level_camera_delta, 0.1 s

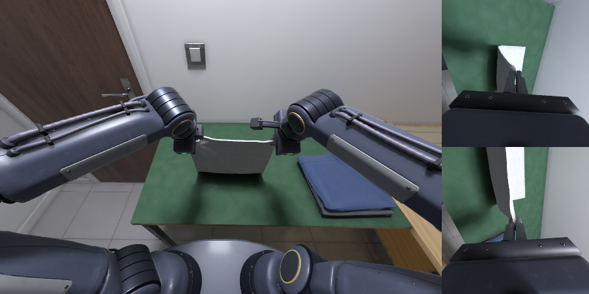R 170 372 350, 1 86 51, 1 -51 86, 3. L -90 372 353, 1 86 51, 0 -51 86, 3. Base. Head 0 49. Camera 1461, 0 75 66, 100 0 0

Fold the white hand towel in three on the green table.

R499532468490500500498 L500533468489500500498 B500500500
